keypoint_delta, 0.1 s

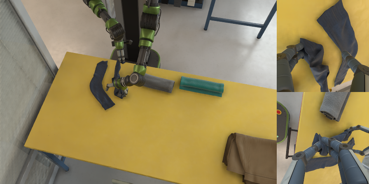R -157 1430 1016, 8 88 -46, 13 -47 -87, 0, tips 0 -7 146, 12 5 147, -12 5 148. L -195 1489 805, -37 93 5, -92 -37 14, 94, tips 0 56 146, 12 -55 147, -12 -55 147. Base. Camera 2328, -3 88 47, 100 3 0

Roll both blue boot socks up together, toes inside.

R502505512496503506499499498t500519490i500486493m500483492 L501501500494498501501503500t500500500i500498500m500500500 B500500500
